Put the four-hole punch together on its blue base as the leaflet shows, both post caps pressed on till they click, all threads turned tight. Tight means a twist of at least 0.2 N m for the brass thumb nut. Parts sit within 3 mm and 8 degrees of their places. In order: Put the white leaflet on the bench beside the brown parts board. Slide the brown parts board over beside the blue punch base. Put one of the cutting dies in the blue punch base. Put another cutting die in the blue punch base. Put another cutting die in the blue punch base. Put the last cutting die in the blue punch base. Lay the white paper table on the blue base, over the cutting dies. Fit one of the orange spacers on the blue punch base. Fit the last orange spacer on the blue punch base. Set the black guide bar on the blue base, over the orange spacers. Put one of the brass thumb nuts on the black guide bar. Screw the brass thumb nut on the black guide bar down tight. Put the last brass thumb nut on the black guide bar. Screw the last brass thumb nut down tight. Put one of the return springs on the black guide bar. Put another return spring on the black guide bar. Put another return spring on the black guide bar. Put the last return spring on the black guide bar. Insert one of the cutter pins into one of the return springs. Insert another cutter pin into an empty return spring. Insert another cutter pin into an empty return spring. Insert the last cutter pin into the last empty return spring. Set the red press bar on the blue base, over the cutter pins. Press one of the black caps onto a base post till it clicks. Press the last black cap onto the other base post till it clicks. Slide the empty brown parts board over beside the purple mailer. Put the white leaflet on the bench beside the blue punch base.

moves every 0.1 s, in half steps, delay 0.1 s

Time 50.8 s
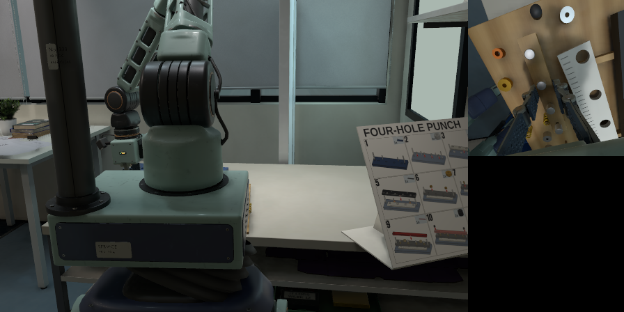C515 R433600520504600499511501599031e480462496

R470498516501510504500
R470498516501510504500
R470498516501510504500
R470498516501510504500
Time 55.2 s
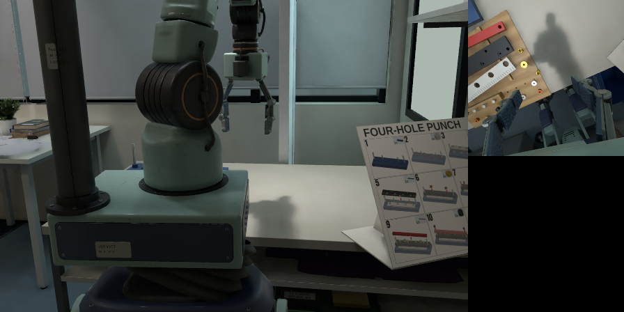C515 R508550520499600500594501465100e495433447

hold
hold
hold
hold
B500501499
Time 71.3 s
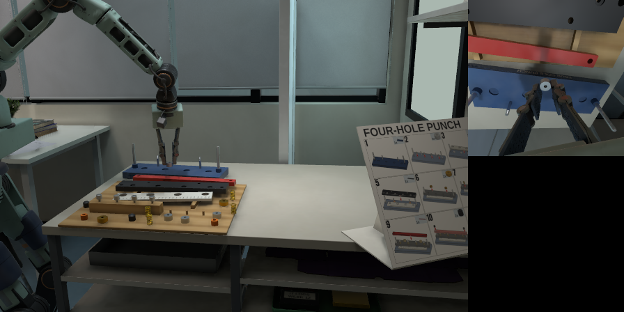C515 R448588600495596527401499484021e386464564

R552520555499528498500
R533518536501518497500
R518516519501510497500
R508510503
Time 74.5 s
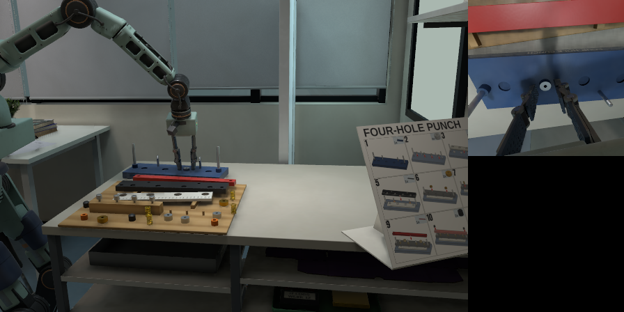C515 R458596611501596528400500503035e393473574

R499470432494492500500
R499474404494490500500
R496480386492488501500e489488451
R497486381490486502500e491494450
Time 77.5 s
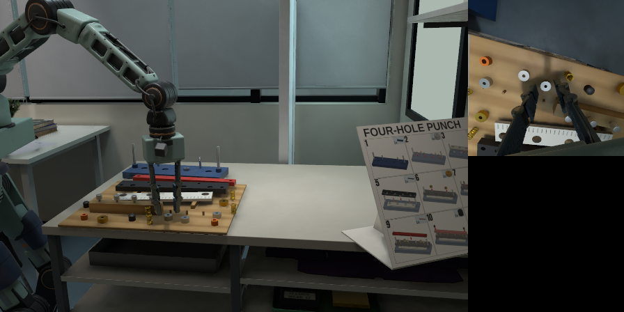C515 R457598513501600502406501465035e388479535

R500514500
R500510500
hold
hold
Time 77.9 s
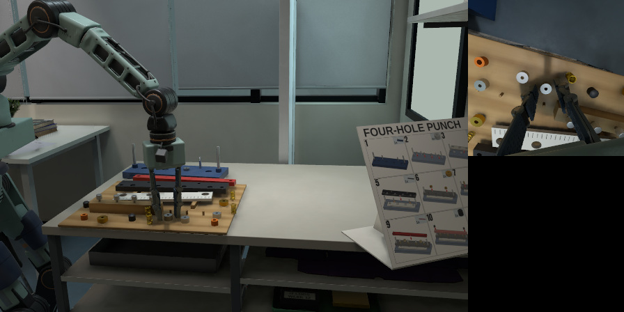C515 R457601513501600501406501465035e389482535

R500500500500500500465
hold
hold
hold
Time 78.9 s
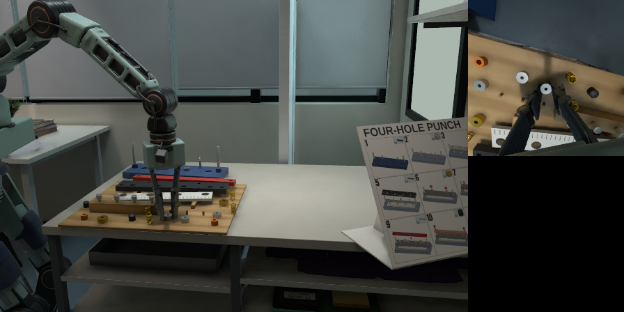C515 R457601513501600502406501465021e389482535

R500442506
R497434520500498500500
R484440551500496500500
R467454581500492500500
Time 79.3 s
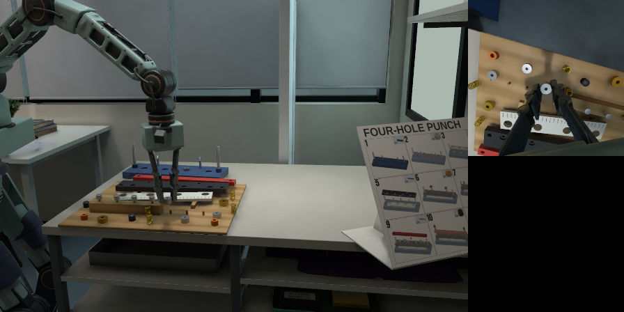C515 R457588516502600501407502464021e386474537

R453468600501490502500
R444478605501492502500
R443486608501492502500e466448545
R449490610501490502500e472458543
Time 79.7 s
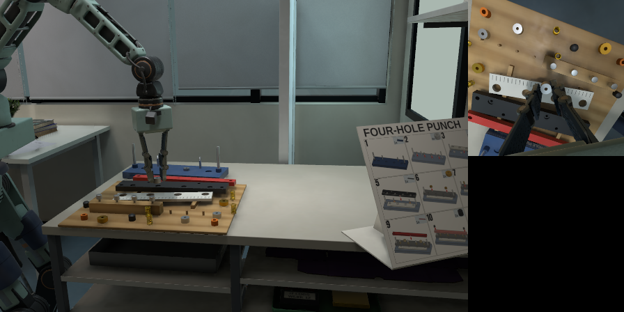C515 R446582537502600501409502458021e378459548

R461496614501488502500
R478500620501488502500
R503504619501488502500
R529506613501488502500
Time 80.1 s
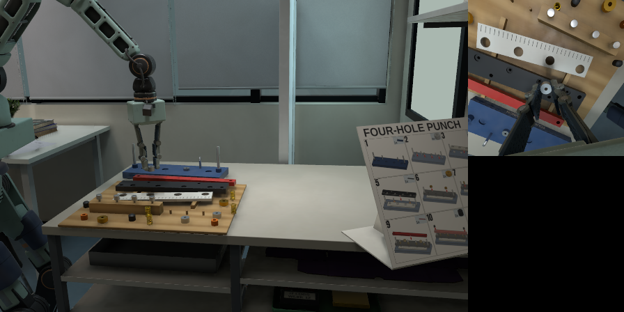C515 R439582563501600500413501450021e374452559

R556510605501488502500
R578512594500488500500
R590516583502490499500
R595518572501490497500
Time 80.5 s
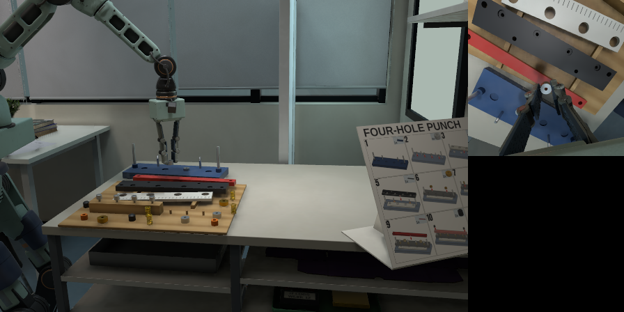C515 R449583583499600500417500444021e382459570

R598520569501490497500
R597524567501490497500
R580530561501492497500
R558532550500494496500
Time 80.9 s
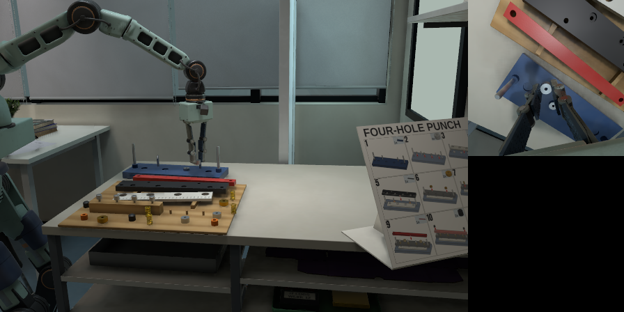C515 R472588600499600501422500437021e395477578

R533528534500496496500
R515522518
R506512504
hold
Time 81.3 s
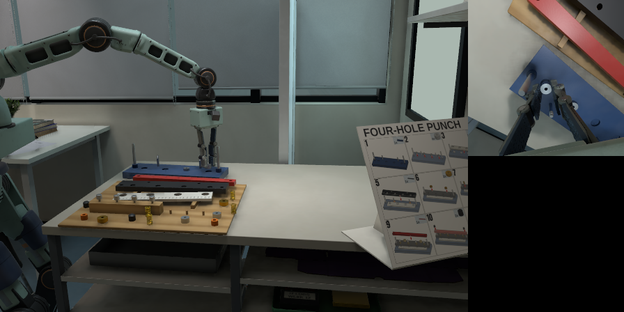C515 R478594607500600501424501435021e400490584

R500500500
hold
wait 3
R500504500
R500508500
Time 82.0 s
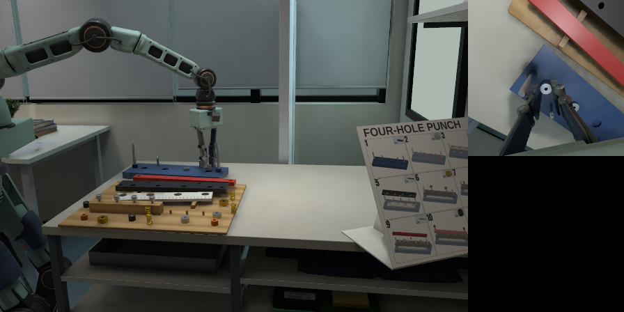C515 R478594607501600502424501435021e400490584

R500508500
R500506500
R500508500
R500512500
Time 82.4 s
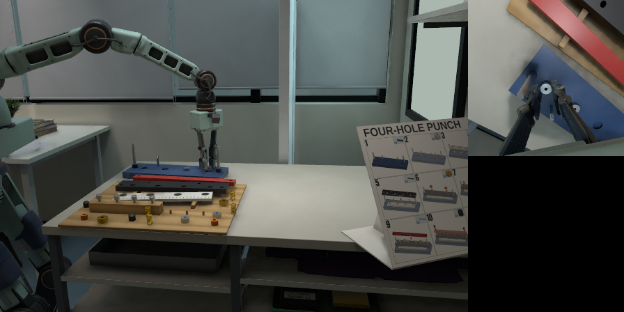C515 R478596607500600502424501435021e400491584

R500508500
R500504500
hold
hold
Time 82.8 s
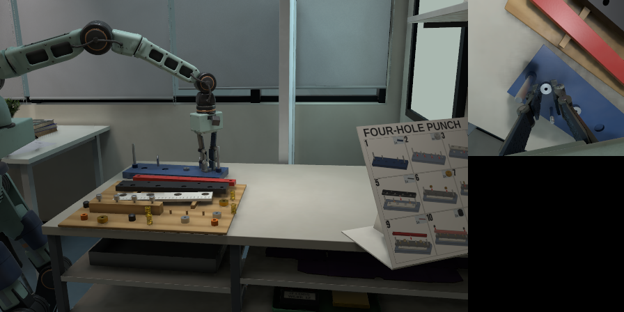C515 R478598607501600502424501436021e400492584

hold
R500500500500500500514
hold
hold
hold
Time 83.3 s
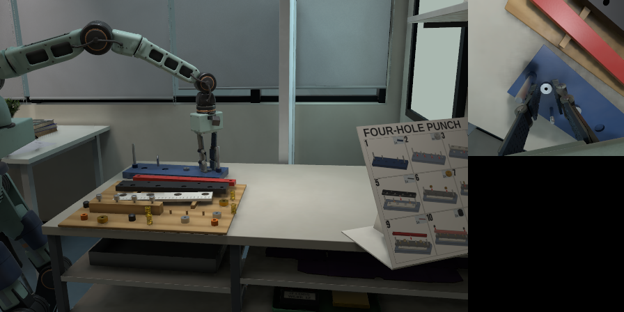C515 R478598607501600502424501436032e400492584

hold
hold
R500484500e499492492
R500462500
R499428498
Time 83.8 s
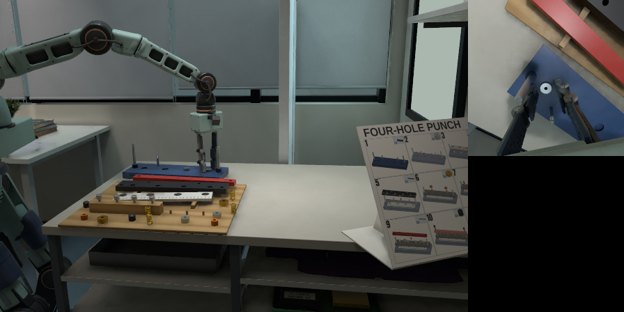C515 R478596607500600501424501436035e400492583

R499404496
R498398479
R496410457
R492430426
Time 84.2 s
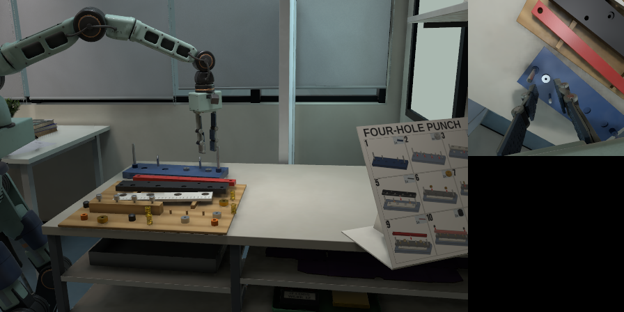C515 R478578605501600502424502435035e397481581

R489448401498502501500
R487468385498504501500
R488484380501504502500
R488498380
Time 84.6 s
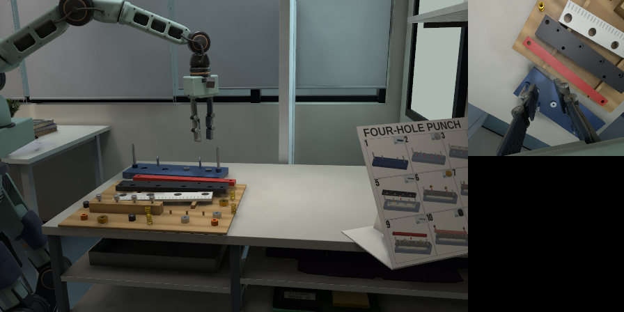C515 R476566585501600501423502436035e392471572

R488506380501502502500e491496439
R488512380498504501500e491502439
R488518380498504501500
R487526383
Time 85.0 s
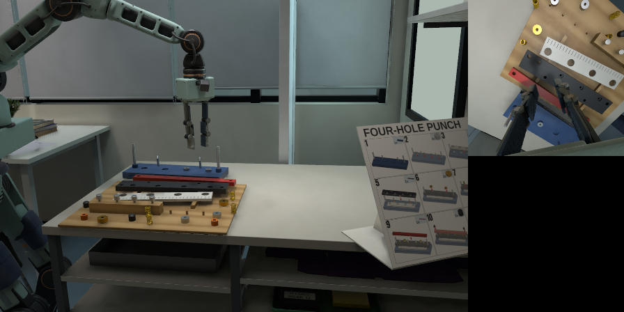C515 R473567559501600501421501438035e390470558

R487530385500502500500
R487536385500504500500
R489542388
R489552390498502501500
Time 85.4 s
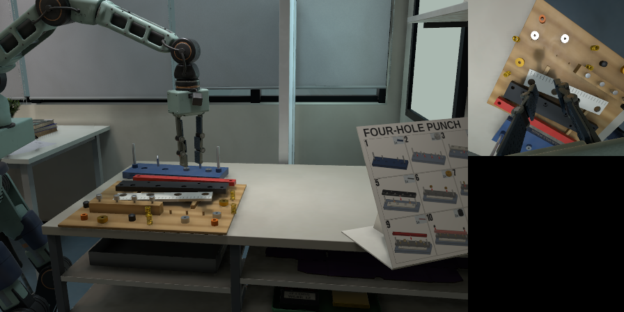C515 R471573533501600501420501440035e389474546

R491558400498502501500
R492562424500502500500
R493560445499502498500
R497546469
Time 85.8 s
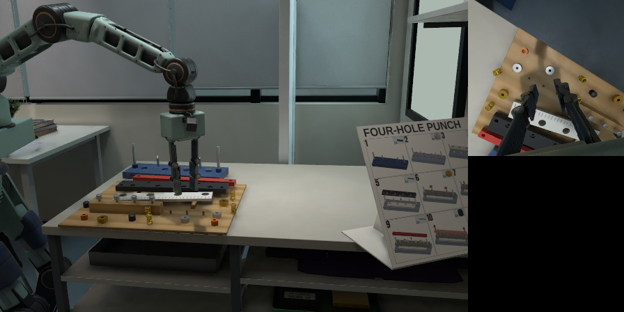C515 R469585512500600502419501441035e391485536

R499530487
R499514498
hold
hold
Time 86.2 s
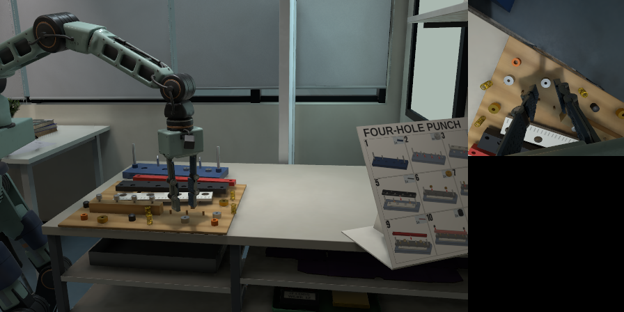C515 R469593508501600501419501442035e392490534

hold
hold
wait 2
R501508502
R501516502
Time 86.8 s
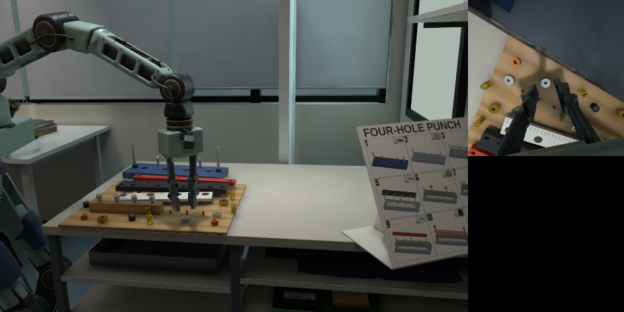C515 R469593508501600501419501442035e392490534

R501524502501502502500
R500528500
R500528500500500500500
R500522500
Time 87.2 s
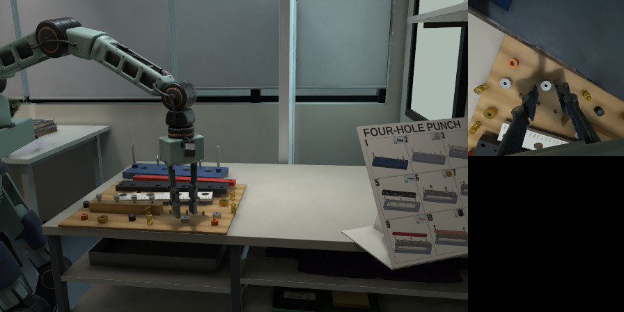C515 R469597508500600501418501442035e393493534

R500514500
R500508500
R500504500
hold
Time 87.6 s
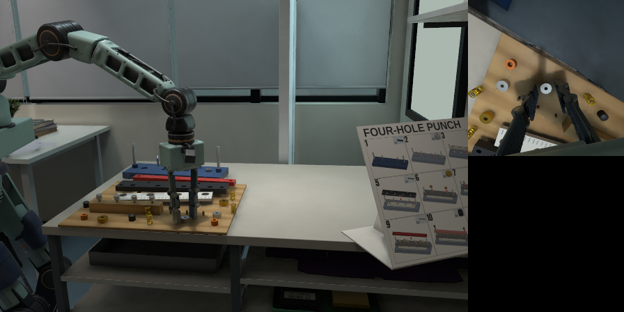C515 R469601508500600501418501442035e393495534

R500500500500500500465
hold
hold
hold
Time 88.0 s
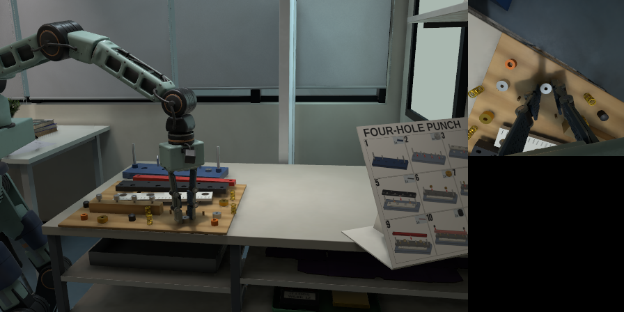C515 R469601508500600501418501442021e393495534

hold
hold
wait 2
R500486500
R500472506
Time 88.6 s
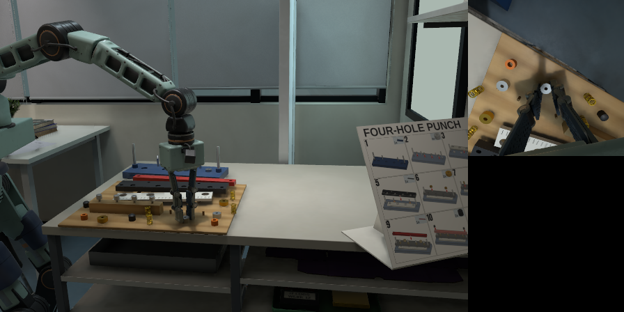C515 R469601508500600501418501442020e393495534

R493466531
R485468560
R478472586e483430534
R471476608e484430541
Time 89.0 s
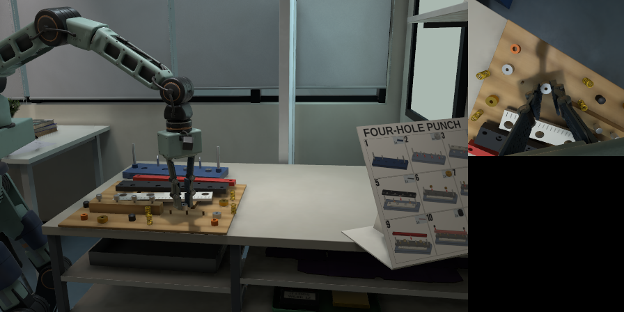C515 R467595515501600501418501442020e392486537

R469484617
R469488617
R469490617
R469492617
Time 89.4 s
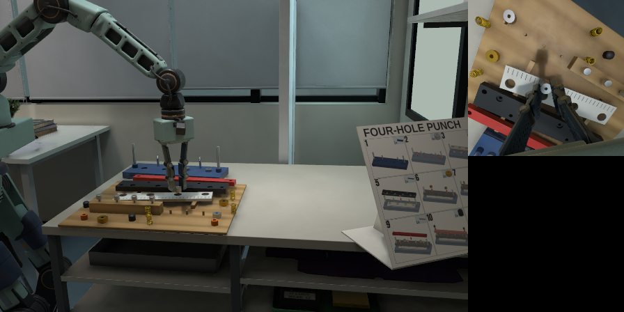C515 R460591543501600501419501442020e388472548

R471496619
R470496621
R469498619
R469500619e491482555
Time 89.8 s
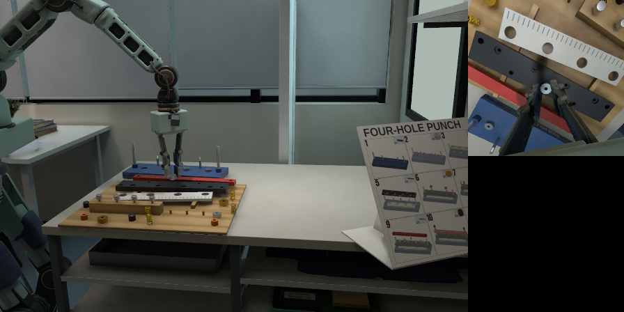C515 R452590569500600501419501442020e386464561

R470502617e492488552
R469504617e492490557
R469504619e494494562
R472508616e496500562
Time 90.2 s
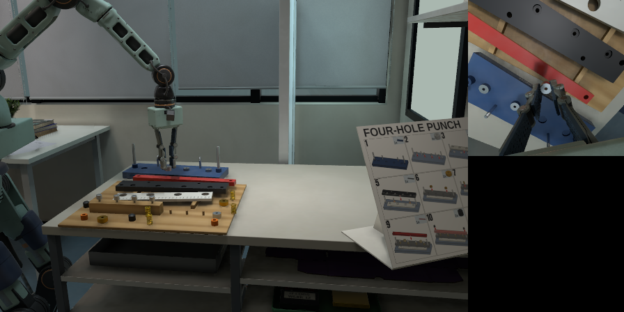C515 R445590594500600501419501442020e384461574

R474512598e497506553
R478516582e500508543
R487514554e503508529
R493514531e504508516
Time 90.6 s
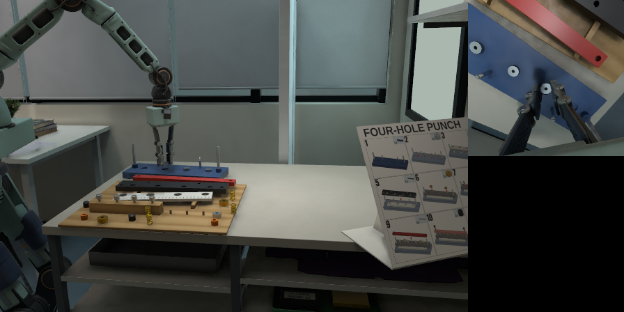C515 R440593614500600501419500442020e383462586

R496510512
hold
hold
hold
hold
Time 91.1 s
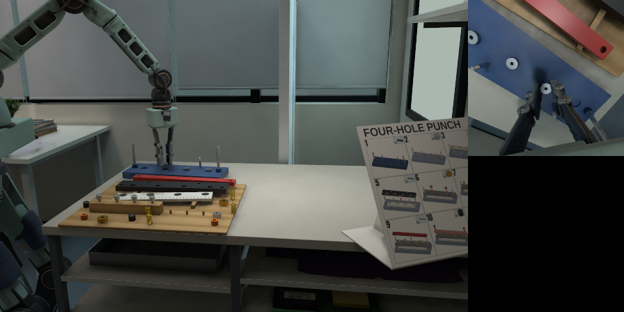C515 R439595617500600501419500442020e384463588

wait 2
R499504498
R499508498
R499508498
R500506500
R500508500
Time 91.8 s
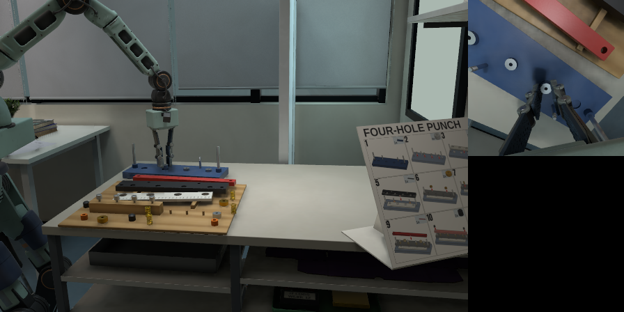C515 R439596617500600501419500442020e384464588

R500512500
hold
hold
R500500500
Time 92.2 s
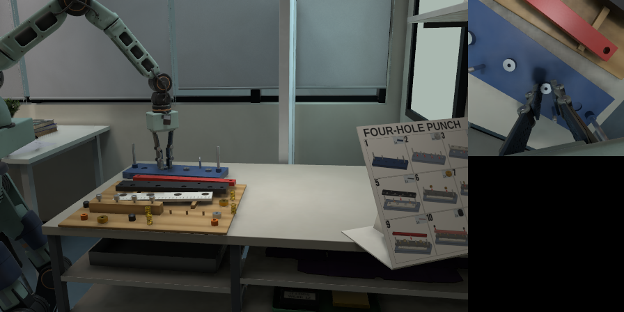C515 R439598617500600501419500442020e385465589

hold
hold
R500500500500500500515
hold
hold
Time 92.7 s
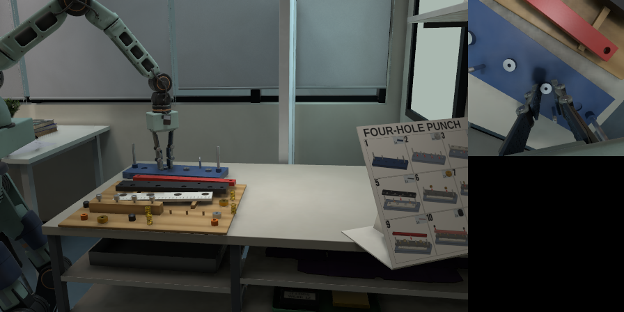C515 R439598617500600501419500442028e385465589

hold
hold
hold
R500486500
R502472495
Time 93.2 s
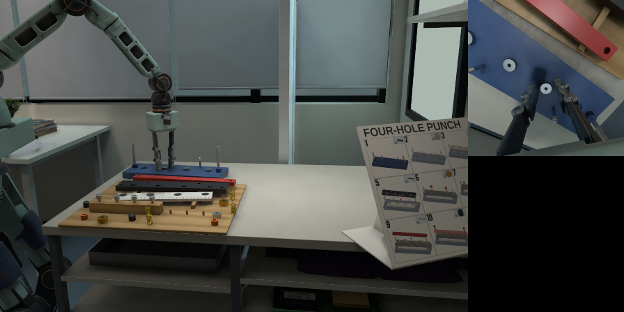C515 R439598617500600501419500442035e385465589

R513466472499502498500
R526468445497502497500
R538476416495502498500
R547480400495504498500
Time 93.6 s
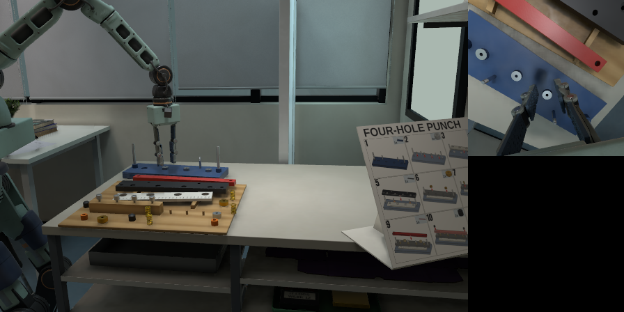C515 R443591608501600500418501443035e383461585

R551486390494504496500
R551490388494504496500
R551492390494504496500
R553494389494504496500e516520453
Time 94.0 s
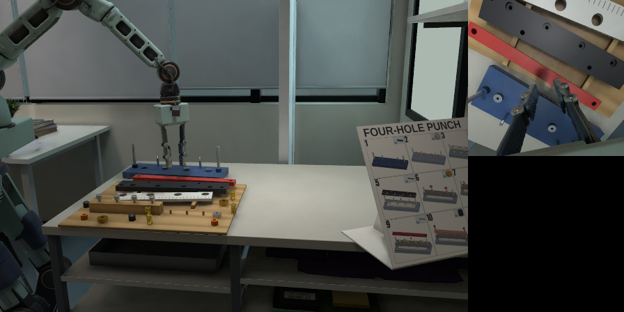C515 R454588585504600496416501445035e385462576

R552498392494504496500e518524452
R551498390494504496500e517528457
R551500390492504497500e516532459
R551502390492504497500
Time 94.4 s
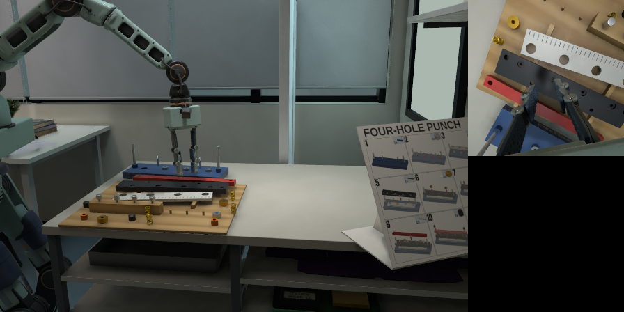C515 R466587561506599492415501448035e389467566

R551504390493504494500
R551506388493504494500
R550508392494504496500
R551510394494504496500
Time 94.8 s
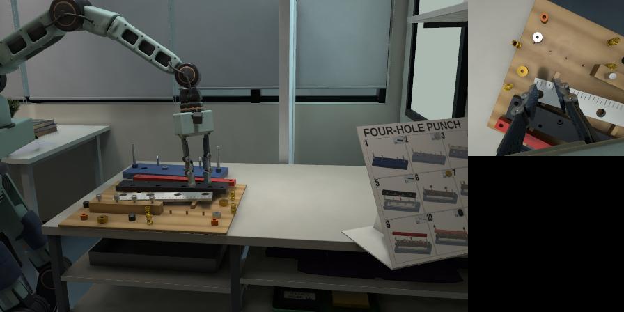C515 R476588540508599488413501450035e394477557

R544514408494504496500
R537516423494502496500
R526516451
R514514471497502497500
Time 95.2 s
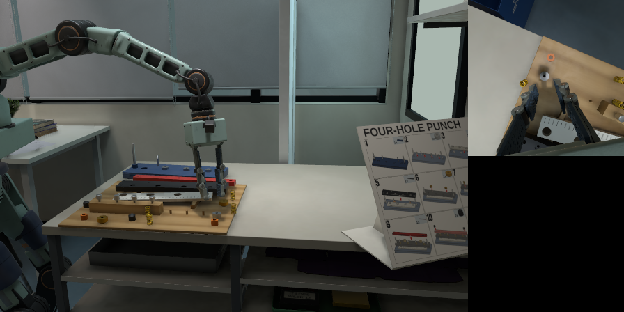C515 R486591518510598484412501453035e398493549

R506508489
hold
hold
R500500500
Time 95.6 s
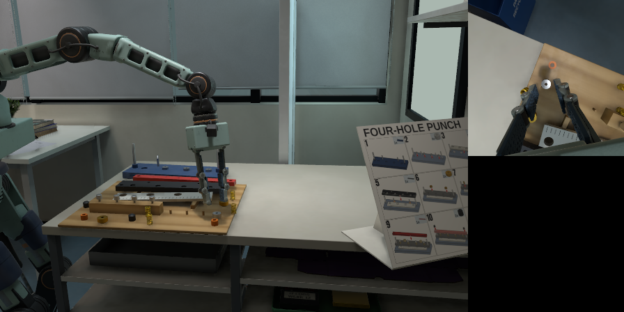C515 R488592516510598483411501453035e399497548

hold
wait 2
R502506499
R502514499
R504524499
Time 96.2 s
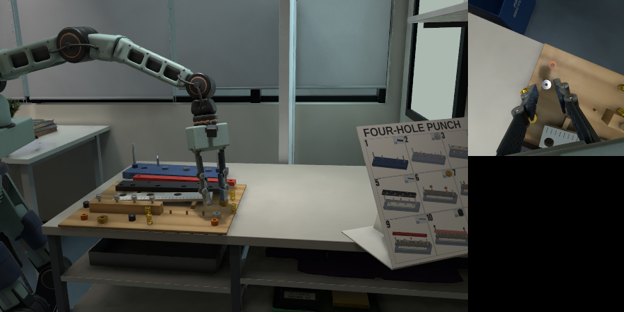C515 R488593515511598483412501453035e399497548

R503530497502498499500
R503528497
R502522495500500500500
R503514497
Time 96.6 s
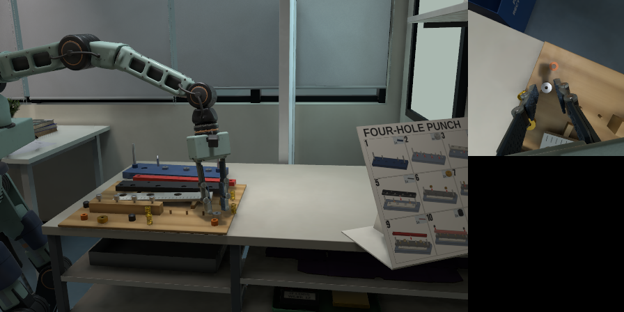C515 R488599515511598484412502453035e400502547

R502508499
R500504500
hold
hold
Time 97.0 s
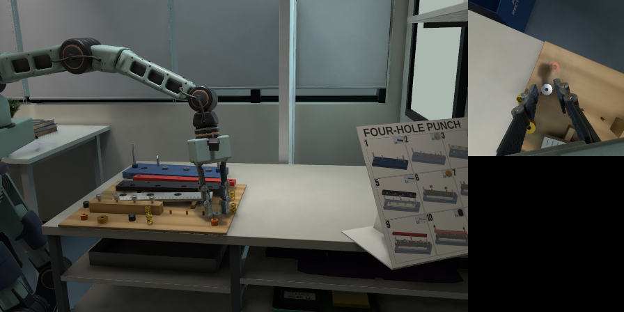C515 R489601514511598483412501453035e401505547

hold
R500500500500500500465
hold
hold
hold
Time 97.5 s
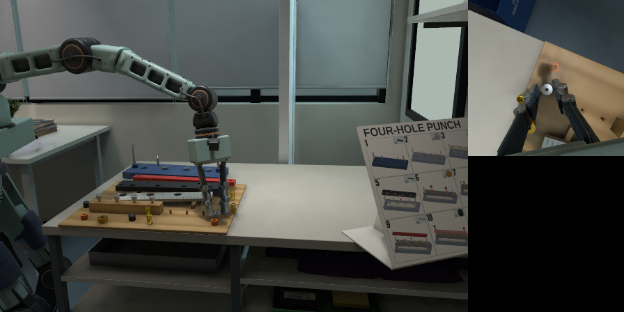C515 R489600515511598483412502453026e401504547

hold
hold
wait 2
R492484495
R492466495
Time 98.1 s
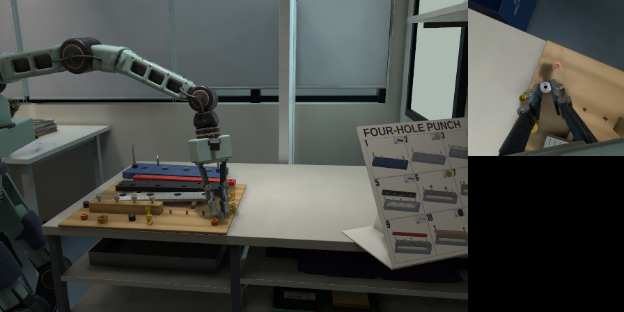C515 R490600515512598484412503453020e401504547

R489450500
R489450515501498502500
R474462542501492502500
R457472571500486500500
